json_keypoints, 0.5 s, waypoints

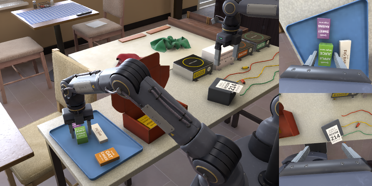R 377 -236 233, 0 0 -100, 0 -100 0, 110. L 578 384 28, 0 0 -100, -34 -94 0, 56. Base. Camera -290 736 776, 68 -51 -53, -62 -79 -3
{"right": {"points": [377.5, -236.4, 353.4, 377.3, -171.4, 233.5, 377.3, -301.4, 233.4]}, "left": {"points": [577.4, 383.5, 148.3, 564.9, 348.0, 28.1, 591.0, 419.8, 28.4]}, "base": [0.0, 0.0, 0.000]}

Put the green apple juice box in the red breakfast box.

{"right": {"points": [377.4, -237.3, 353.3, 377.3, -172.3, 233.3, 377.2, -302.3, 233.2]}, "left": {"points": [578.2, 384.0, 148.3, 565.8, 350.5, 28.4, 590.0, 417.2, 28.2]}, "base": [-0.5, 0.2, 0.000]}
